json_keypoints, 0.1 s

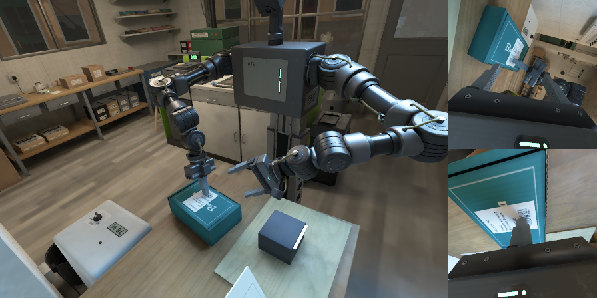R 546 14 915, 14 29 -95, -99 5 -13, 0. L 527 175 1027, 34 -79 -50, 20 -46 86, 90. Base. Camera 960 545 1500, -61 -60 -52, -67 74 -8
{"right": {"points": [529.5, -21.8, 1028.5, 556.0, 13.0, 916.4, 536.2, 14.1, 913.8]}, "left": {"points": [486.4, 270.1, 1087.1, 538.1, 149.4, 1074.2, 516.4, 200.2, 979.3]}, "base": [0.0, 0.0, 0.000]}

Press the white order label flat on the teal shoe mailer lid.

{"right": {"points": [530.6, -27.5, 1050.3, 576.9, 6.2, 940.7, 517.5, 9.4, 933.0]}, "left": {"points": [486.5, 270.0, 1087.2, 538.3, 149.3, 1074.3, 516.6, 200.1, 979.4]}}
